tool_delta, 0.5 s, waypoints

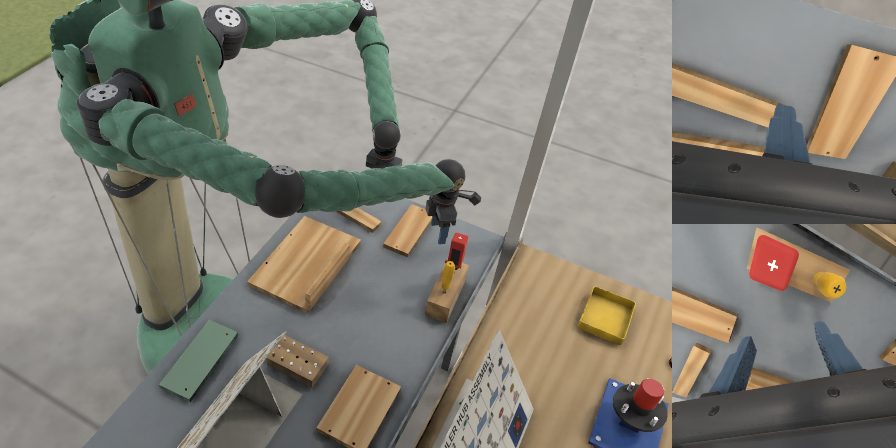R 318 1352 1323, 0 100 0, 15 0 -99, 65. L 181 1480 1661, 0 100 -1, 87 0 -50, 0. Base. Camera 1612, 1 71 71, 100 -2 0

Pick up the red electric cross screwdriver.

R568506495499500565500 L500500500500500500500 B500500500
